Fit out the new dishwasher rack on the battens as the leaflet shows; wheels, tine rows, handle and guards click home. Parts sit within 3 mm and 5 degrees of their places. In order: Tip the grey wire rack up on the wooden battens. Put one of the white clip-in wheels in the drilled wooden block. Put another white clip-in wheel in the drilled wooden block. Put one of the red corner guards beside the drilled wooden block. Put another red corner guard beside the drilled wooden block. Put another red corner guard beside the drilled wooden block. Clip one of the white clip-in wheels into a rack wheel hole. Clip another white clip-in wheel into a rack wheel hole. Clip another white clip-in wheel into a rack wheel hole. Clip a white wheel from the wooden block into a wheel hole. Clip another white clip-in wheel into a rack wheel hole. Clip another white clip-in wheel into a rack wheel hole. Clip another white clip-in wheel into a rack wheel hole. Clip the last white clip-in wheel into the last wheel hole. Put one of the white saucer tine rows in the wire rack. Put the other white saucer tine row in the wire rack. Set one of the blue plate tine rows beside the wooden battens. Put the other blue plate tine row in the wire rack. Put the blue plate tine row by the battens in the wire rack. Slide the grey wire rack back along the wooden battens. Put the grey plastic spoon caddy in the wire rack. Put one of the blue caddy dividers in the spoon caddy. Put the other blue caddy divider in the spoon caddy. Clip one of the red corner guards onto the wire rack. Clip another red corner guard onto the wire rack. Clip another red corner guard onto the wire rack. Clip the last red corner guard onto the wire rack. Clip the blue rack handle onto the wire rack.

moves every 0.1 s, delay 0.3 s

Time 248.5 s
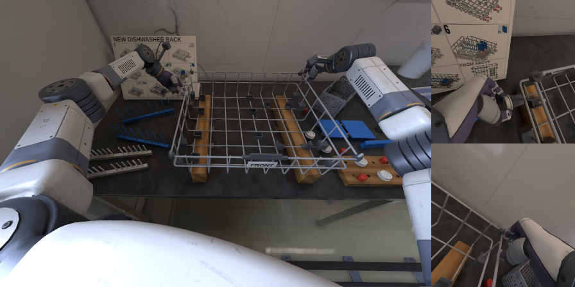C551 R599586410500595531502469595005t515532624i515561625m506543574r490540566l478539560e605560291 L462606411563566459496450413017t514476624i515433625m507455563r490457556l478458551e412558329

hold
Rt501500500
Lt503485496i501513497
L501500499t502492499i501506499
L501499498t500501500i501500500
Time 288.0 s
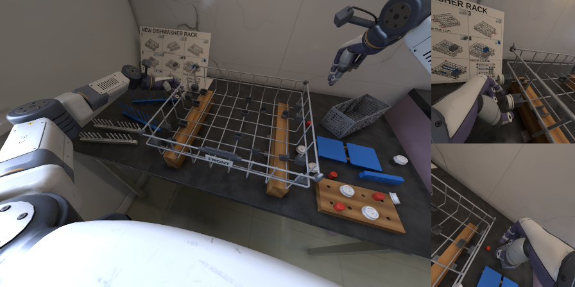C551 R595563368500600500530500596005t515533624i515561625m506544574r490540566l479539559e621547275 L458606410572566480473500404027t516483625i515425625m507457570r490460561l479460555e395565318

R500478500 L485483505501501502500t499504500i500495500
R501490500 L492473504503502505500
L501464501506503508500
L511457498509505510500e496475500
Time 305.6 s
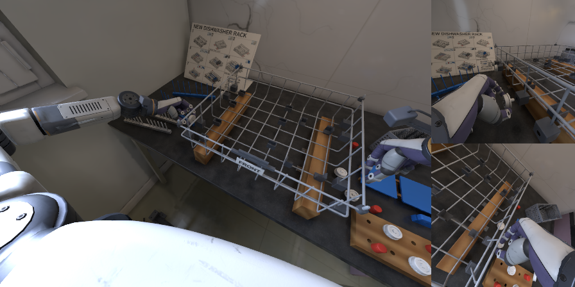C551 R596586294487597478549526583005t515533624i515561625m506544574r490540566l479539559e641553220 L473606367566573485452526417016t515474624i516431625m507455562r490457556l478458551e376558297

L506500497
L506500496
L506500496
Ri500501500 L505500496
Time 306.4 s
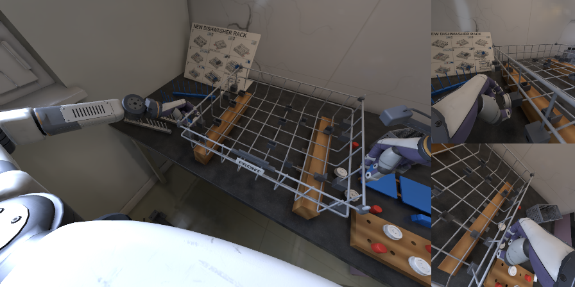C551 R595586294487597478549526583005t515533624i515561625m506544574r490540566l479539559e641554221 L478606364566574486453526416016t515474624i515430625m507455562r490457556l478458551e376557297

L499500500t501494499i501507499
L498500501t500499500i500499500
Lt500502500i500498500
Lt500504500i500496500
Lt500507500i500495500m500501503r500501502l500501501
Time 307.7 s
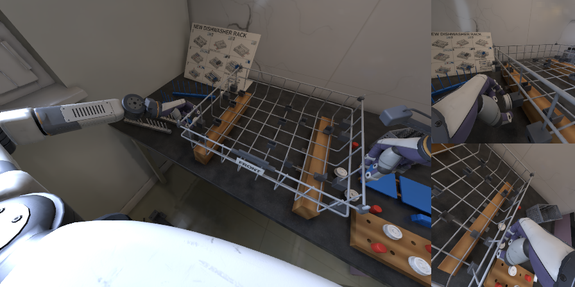C551 R596586294487597478549526583005t515532624i516561625m506544574r490540566l479539559e641554222 L477606365566574486453527416027t515482624i515424625m506456572r490459563l479461557e376557297

L492502490r500501502
Ri500499500 L494502489t501490499i501510499m500500499r500501500l501500500
L496501491t501498500i500503500m500500501r500501501
L499501495t501485497i501514497m500500499r500500499l500500499
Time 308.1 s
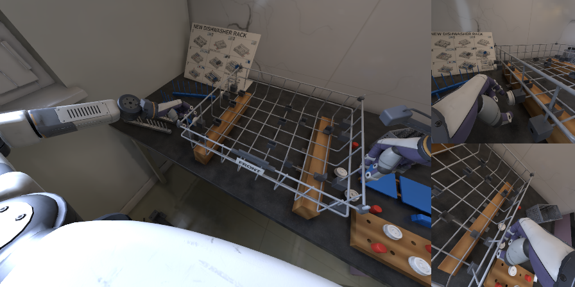C551 R596586294487597478549526583006t515532624i515563626m506544574r490540566l479539559e641554222 L474607364566574486453526416026t515482624i515424625m506457574r490459565l478461559e375557295

Ri500499499 L502501497t500503500i499497500m500500501r500500501l500500501
R498500501 L504501496l500500501
R495500503 L505501495t499508502i499491502
R493500504 L507501494i500493501
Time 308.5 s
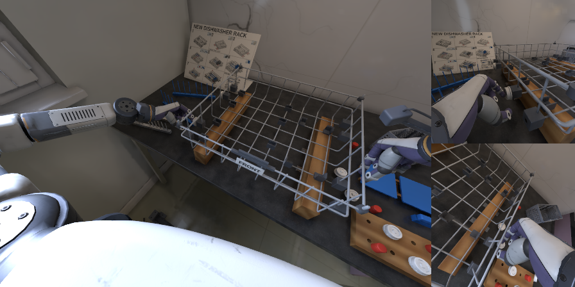C551 R596586294487597478549526583005t515532624i515562626m506544574r490540566l479539559e641554222 L472607361566574487453527416012t516473623i516433624m506457574r490460566l479461559e373557292

R491500506 L510501492
R489500507 L512501489r500500499
R487500508i500499500 L514501488i502501501
R486500507 L516501487i502503501
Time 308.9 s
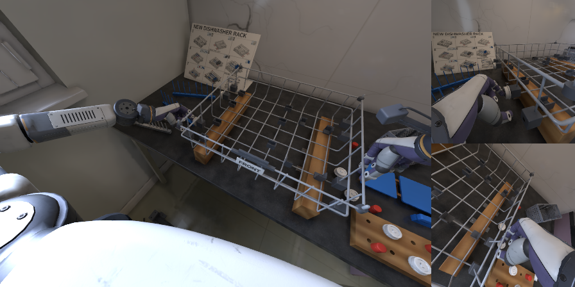C551 R595586295487597478550526582005t514533624i515562625m506544574r490540566l479539559e641554223 L472608360566574488455527415024t515480625i514424625m506457574r490460567l479461560e372557292

R486500507 L518501486i503506501
R486500507t503499501i500496499 Li504509501
Rt504498501 Li504511500
Rt505498501i501494499 Li505514500
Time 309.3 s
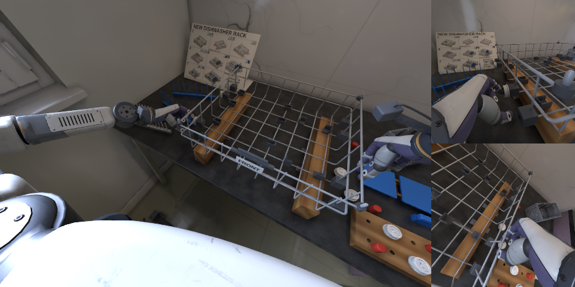C551 R594586296486597478553526581006t513533624i515564626m506544574r490540566l479539559e641554226 L472608359566574491458527413027t515480625i512418626m506457574r490460566l479461560e372556290

Li505516499
Rt506498501i501494499 Li505517499
R488500505i501493499 L518501488i506519498
R491500503t507498501 L515501491i506520498
R496500500i501493498 L510500494i506521498
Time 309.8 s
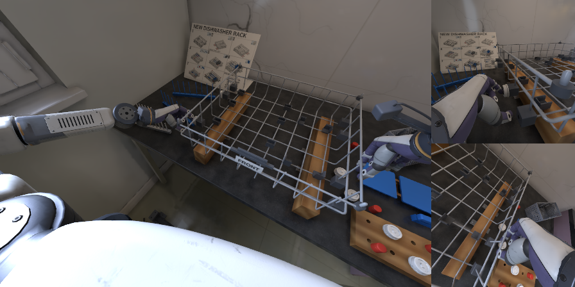C551 R594586296486597479553526581006t512533624i515564626m506544574r490540566l479539559e641554226 L472608359567574492459527413028t515480625i512418626m506457574r490460566l479461560e371555290

R502500496t507499500i501493498 L504500499i506521497
R506500494 L499500503i506520497
R508500493 L496499504i504515497
R507500495i499501501 L495499505i501505499
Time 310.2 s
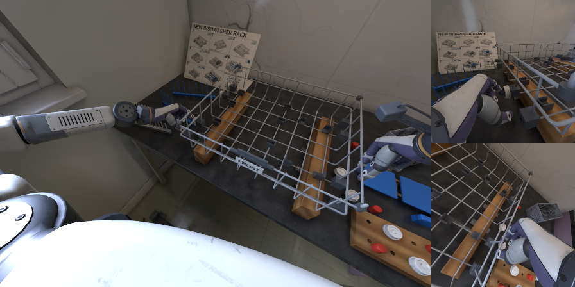C551 R594586296485597478552526582006t514531625i515561626m506544574r490540566l479539559e641554224 L472607359567574491458527413025t515480625i513423626m506457574r490460566l479461560e372556290

R504501498t496501500i499504501 Li497490502
Ri499504501 Li496486503
Li496487502
Rt498500499i500502500
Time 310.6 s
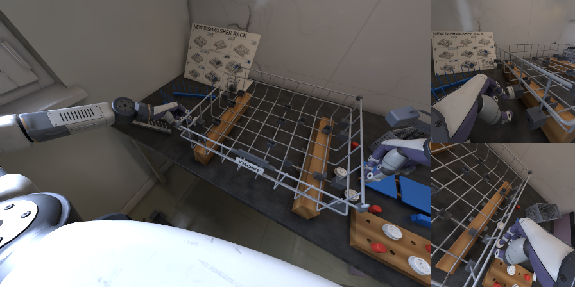C551 R597586294487597478549526583004t520531625i516557624m506544574r490540566l479539559e641553220 L471607361566574487454526415015t515480625i519442623m506457574r490460566l479461560e372557291

Rt499500500
Rt499500500 Li500499500
L501500501t500502500i500497500
L503499503
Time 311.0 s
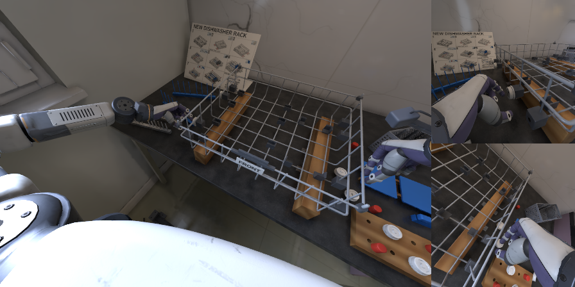C551 R597586293487597478549526583005t516532625i516560625m506544574r490540566l479539559e641553219 L471607362566574486453526416023t515480625i515427625m506457574r490460566l479461560e373557291

L506498506
L509497509e506499511
L511497509e507496513
R500500499 L511497504e505497509
L509499499
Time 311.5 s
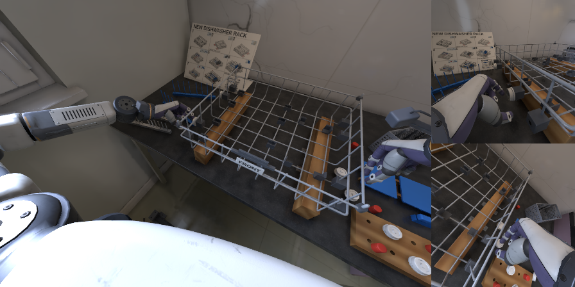C551 R597586293487597478549526583005t515532625i516561625m506544574r490540566l479539559e641553219 L471607362566574486453526416026t515481625i515424625m506457574r490460566l479461560e373557293

L507500497
L505500497
L503500499
hold
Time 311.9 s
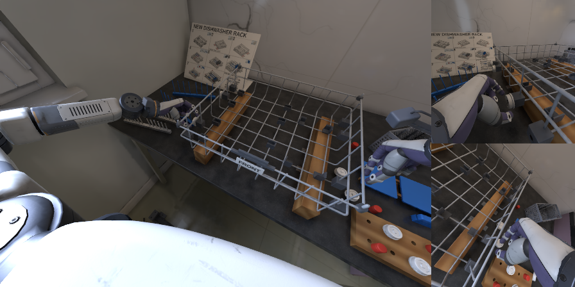C551 R597586293487597478549526583005t515532625i516561625m506544574r490540566l479539559e641553219 L476606365566574486453526416026t515482625i515424625m506457574r490460566l479461560e375556297

hold
Lt500493500i500505500
hold
Lt500494500i500505500
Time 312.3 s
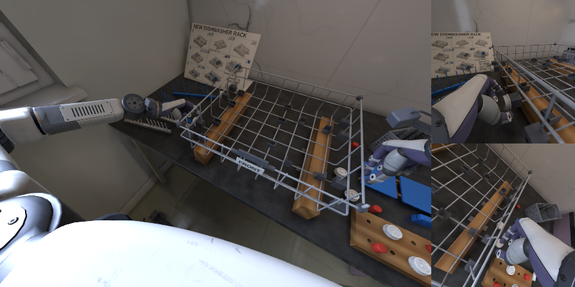C551 R597586293487597478549526583005t515532625i516561625m506544574r490540566l479539559e641553219 L478606364566574486453526416026t515482625i515424625m506457574r490460566l479461560e376556297

Lt500494500i500505500
Lt500499500i500505500
Lt500497499i500502500
Lt501490497i501508498m500500499r500500499l500500499
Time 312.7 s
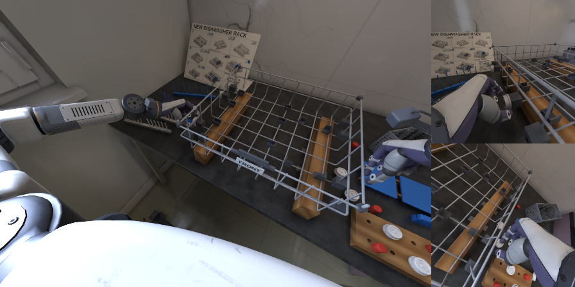C551 R597586293487597478549526583005t515532625i516561625m506544574r490540566l479539559e641553219 L478606364566574486453526416018t515476625i515429626m506457574r490460566l479461560e376556297

Lt502483495i502514496m500500497r500500497l500500497
Lt502481495i502517495l501500497
Lm500500497r500500497
Lm500500497r500500497l501499497
L498499501m500500497
L497499502m500500497r500500497l500500498
L496499502m500500497r500500497l500500498
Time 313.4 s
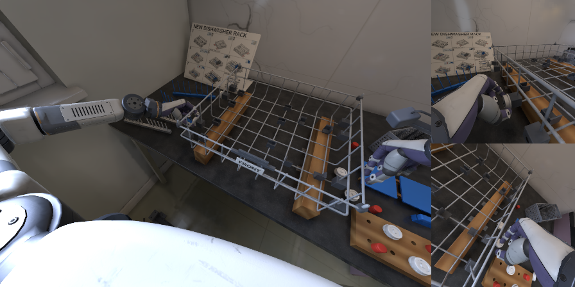C551 R597586293487597478549526583005t515532625i516561625m506544574r490540566l479539559e641553219 L478606364566574486453526416015t515474624i515431625m506457571r490460563l479461557e376556297

L495499502
L496499502t501482495m500500497r500499498l500499498
hold
L498499501
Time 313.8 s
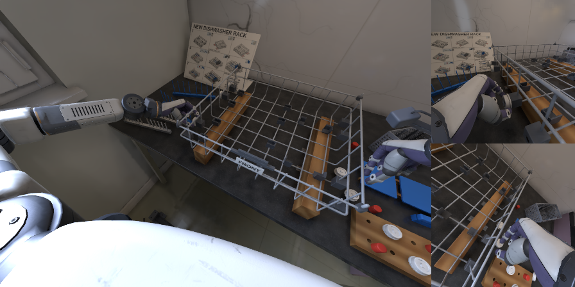C551 R597586293487597478549526583005t515532625i516561625m506544574r490540566l479539559e641553219 L477606364566574486453526416015t515474624i515431625m506457567r491460559l479460554e376557297

Lm500499498r499499499l500499499
R500498500 Lt500489498i501510498m500499499
R500495500 Lt500498500i500502500m500500501r500501500l500501500
R501490499 Lt500502500i500498500r501501501l500501501
R502482499 L498500501t500503500i500496500
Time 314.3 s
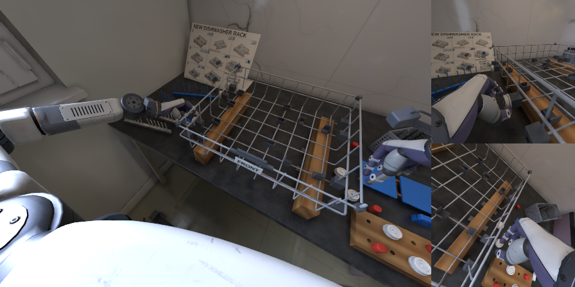C551 R597586293487597478549526583005t515532625i516561625m506544574r490540566l479539559e641553219 L477606365566574486453526416015t515474624i515431625m506456564r490459557l479459552e376557297

R503476499e501492504 Lt500507500i500494500m500500502r500500502l500500501
R503472499 L499501500t500507499m500500505l501501502
R502473499 L499501500t500504500m500500506r499499504l501502503
R501479499 L497501502m500500506r499500504l501501505
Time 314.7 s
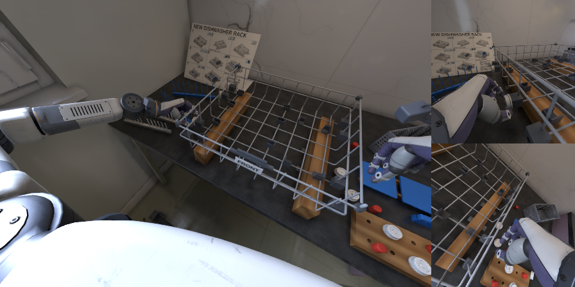C551 R598582293487597478549526583005t515532625i516561625m506544574r490540566l479539559e641553219 L476606365566574487453527416019t515477625i515429625m506456565r491460558l478460552e376557297

R500487500 L493499504m500500504l500500504
R500494500 L489497507m500500503r500500502
L486492509501500501500r500500502l500500502
L485485508502501501500r500500502
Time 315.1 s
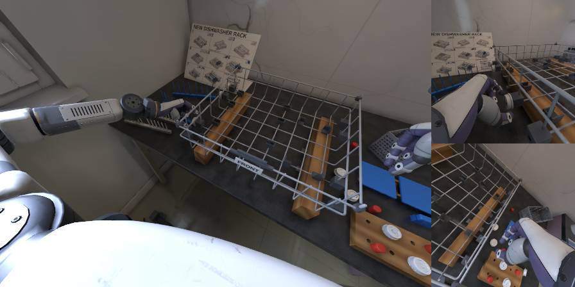C551 R599571292487597478549526583005t515532625i516561625m506544574r490540566l479539559e641550222 L476607365566574486453526416027t515483625i515424626m506457571r490459562l479461556e376557297

L489475506503502503500t500504500i500496500r500500502
L498465501506504505500
L507456495510505508500
L513452491512506510500
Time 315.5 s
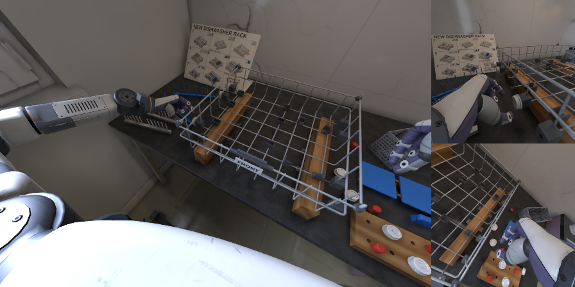C551 R599570292487597478549526583005t515532625i516561625m506544574r490540566l479539559e641550223 L470603369565575487452527416027t515483625i515424626m506457574r490460564l478461559e374556295

L517449489514507510500
L518450488514507510500
L521454486514507511500
L526466483514508511500
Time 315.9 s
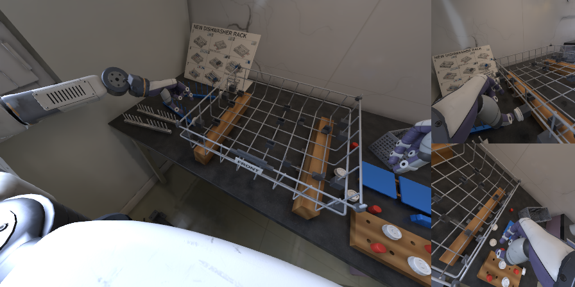C551 R599570292487597478549526583005t515532625i516561625m506544574r490540566l479539559e641550223 L472586368556583493444532424033t515486625i515420626m506457574r490459566l479461559e374552294

L532480479513508510500e513486517
L539494474513507510500
L544504471514507511500
L546508469514507510500
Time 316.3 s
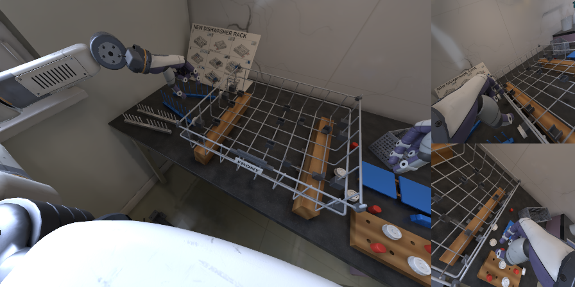C551 R599570292487597478549526583005t515532625i516561625m506544574r490540566l479539559e641550223 L480567362542591506430536438033t515486625i515420626m506457574r490459566l479461559e376548298

L545509469514507510500
L543509471513507510500
L538508475511506509500e537485529
L528505482508505506500
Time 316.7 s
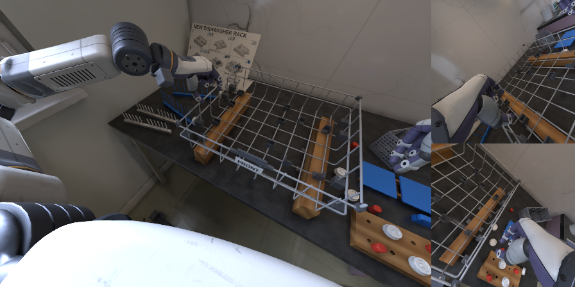C551 R599569292487597478549526583005t515532625i516561625m506544574r490540566l479539559e641550223 L498567351529593521419535454033t515486625i515420626m506457574r490459566l479461559e385542309

L516503488505503503500
L506502495
L501500499501500500500
hold
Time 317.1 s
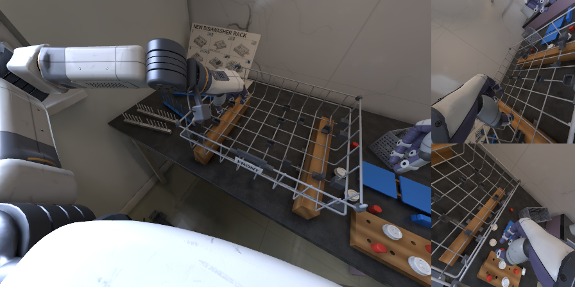C551 R599570292487597478549526583005t515532625i516561625m506544574r490540566l479539559e641550223 L512570341519592533411531466033t515486625i515420626m506457574r490459566l479461559e399536321

L500500500
hold
hold
hold
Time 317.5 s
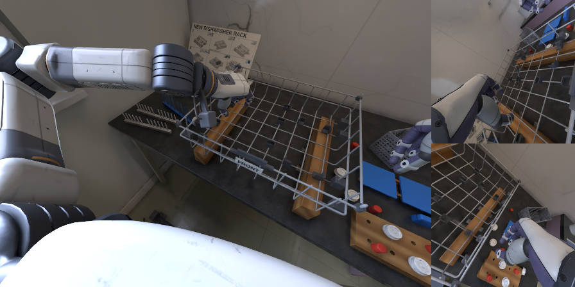C551 R599569292487597478549526583005t515532625i516561625m506544574r490540566l479539559e641550223 L515570339518591536410531468033t515486625i515420626m506457574r490459566l479461559e402536322

R501500500
hold
hold
hold
B499499500
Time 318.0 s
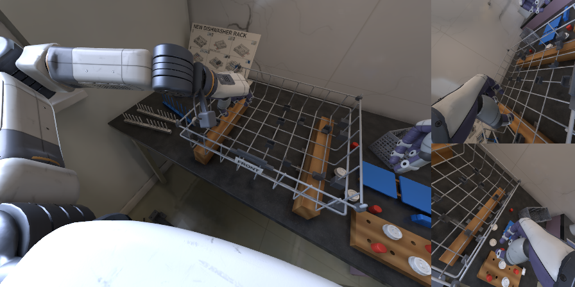C551 R599570292487597478549526583005t515532625i516561625m506544574r490540566l479539559e641550223 L515570339519591536410531468033t515486625i515420626m506457574r490459566l479461559e401536322

B498494502
B497486504
B494477507
B492470510
B490462513
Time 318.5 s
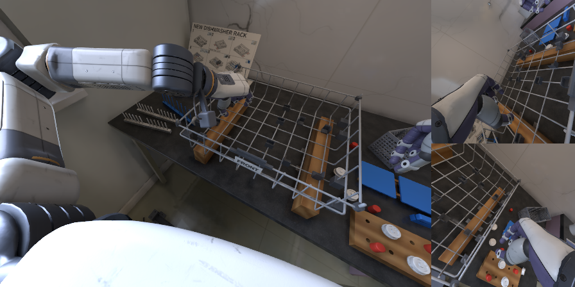C551 R599569292487597478549526583005t515532625i516561625m506544574r490540566l479539559e641550223 L515570339519591536410531468033t515486625i515420626m506457574r490459566l479461559e402536322

B487456515
B485450516
B484446518
B482442520
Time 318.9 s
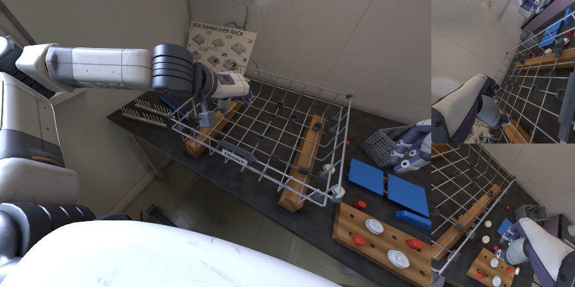C551 R599569292487597478549526583005t515532625i516561625m506544574r490540566l479539559e641550223 L515570339519591536410531468033t515486625i515420626m506457574r490459566l479461559e402536322

B479439521
B477436521
B476435522
B475436522
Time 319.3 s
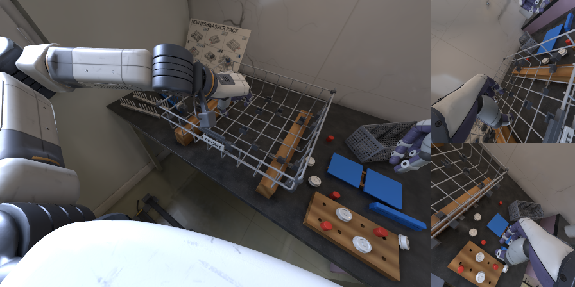C551 R599570292487597478549526583005t515532625i516561625m506544574r490540566l479539559e638550224 L515570339519591536410531468033t515486625i515420626m506457574r490459566l479461559e399536325

B475437521
B474439521
B474442520
B475446519
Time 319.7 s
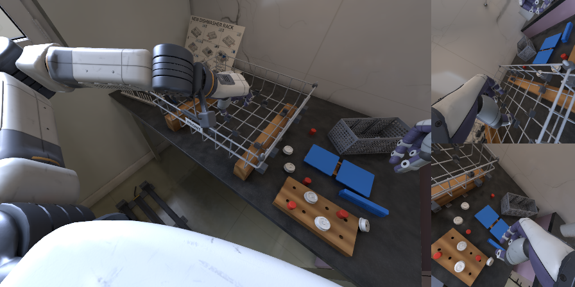C551 R599570292487597478549526583005t515532625i516561625m506544574r490540566l479539559e638550224 L515570339519591536410531468033t515486625i515420626m506457574r490459566l479461559e399536325

B476451518
B478456516
B480463513
B483469511
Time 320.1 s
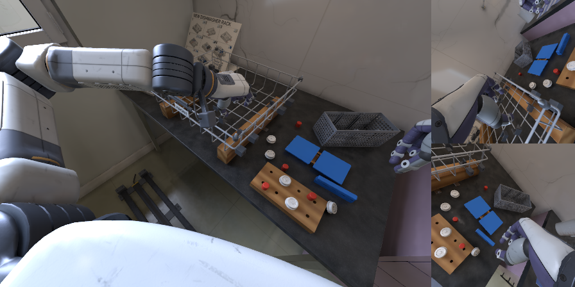C551 R599570292487597478549526583005t515532625i516561625m506544574r490540566l479539559e639550224 L515570339518591536410531468033t515486625i515420626m506457574r490459566l479461559e400536325

B487475509
B490482507
B494490504
hold
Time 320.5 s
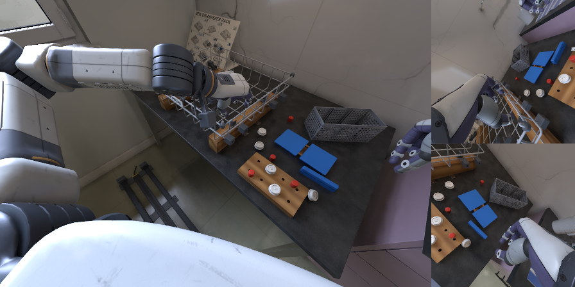C551 R599570293487597478549526583005t515532625i516561625m506544574r490540566l479539559e641550223 L515570339518591536410531468033t515486625i515420626m506457574r490459566l479461559e401536323

hold
hold
hold
hold
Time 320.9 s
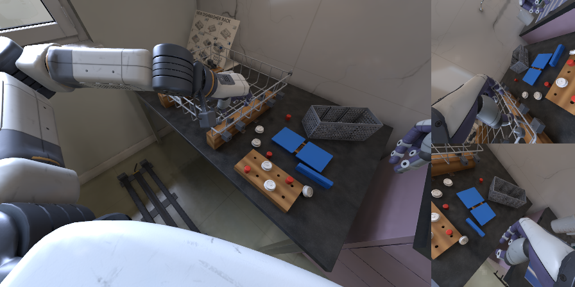C551 R599570292487597478549526583005t515532625i516561625m506544574r490540566l479539559e641550223 L515570339518591536410531468033t515486625i515420626m506457574r490459566l479461559e401536322

hold
hold
L504503498502501501500
L510507493504502503500
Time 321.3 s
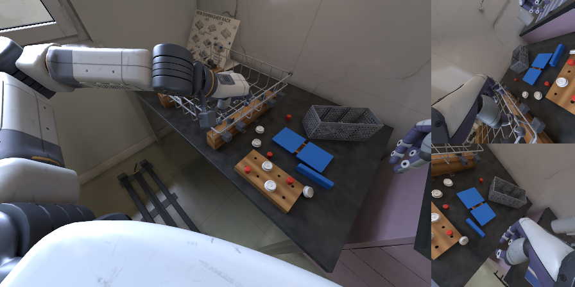C551 R599570292487597478549526583005t515532625i516561625m506544574r490540566l479539559e641550223 L515570339518591536410531468033t515486625i515420626m506457574r490459566l479461559e401536322

L518512488507504506500
L524517484510505508500
L528521481512506509500
L530522480513507510500e551495519
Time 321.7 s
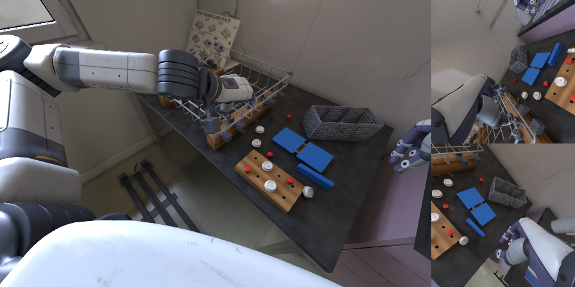C551 R599569292487597478549526583005t515532625i516561625m506544574r490540566l479539559e641550223 L517572338517591538409530470033t515486625i515420626m506457574r490459566l479461559e404536324

L531522480513507510500e556495516
L530521480513507510500e559497511
L530522479513507510500e560500508
L529523480513507510500e560500503
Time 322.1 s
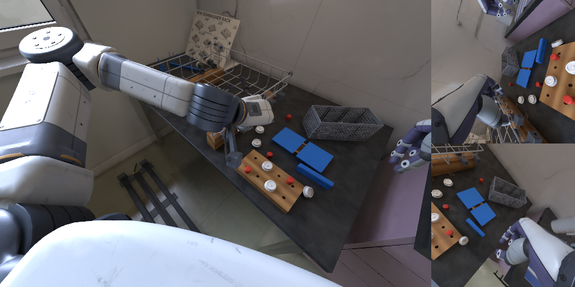C551 R599570292487597478549526583005t515532625i516561625m506544574r490540566l479539559e641550223 L530581330508584554403520485033t515486625i515420626m506457574r490459566l479461559e423535332

L526523482512506509500e554501500
L522523485510505507500
L515523490506503504500
L507521495503502502500
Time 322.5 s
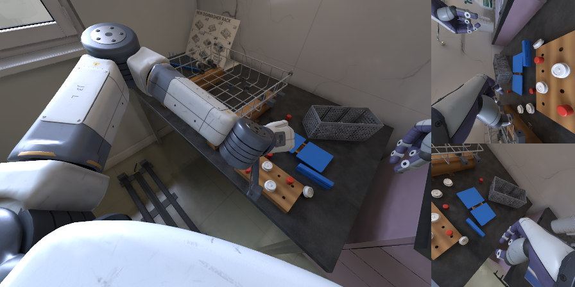C551 R599569292487597478549526583005t515532625i516561625m506544574r490540566l479539559e641550223 L543590322503573569400506497033t515486625i515420626m506457574r490459566l479461559e449534336

L502516499501501501500
L500511499
L500506500
hold
